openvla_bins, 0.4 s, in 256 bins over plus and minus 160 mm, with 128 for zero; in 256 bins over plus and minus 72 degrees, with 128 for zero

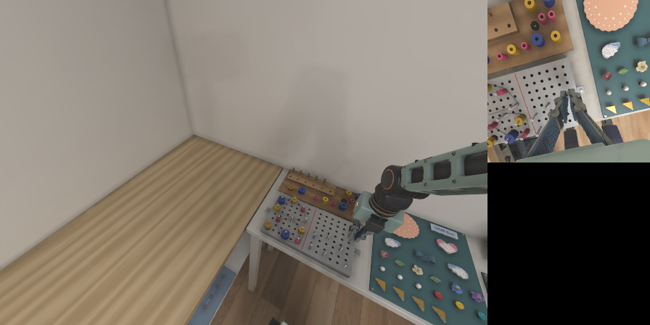R 359 233 609, 5 68 73, 86 34 -38, 6. Base. Camera 646, 0 -75 -66

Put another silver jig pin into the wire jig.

129 131 130 128 128 128 0 128 128 128
